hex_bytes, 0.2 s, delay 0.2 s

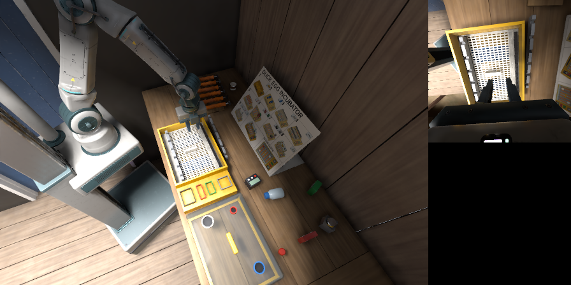R -87 699 542, 0 100 0, 93 0 36, 28. Base. Camera 881, 0 83 55, 100 0 0

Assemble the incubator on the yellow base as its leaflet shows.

86B9FC8DA80A7FA820BDC800800800
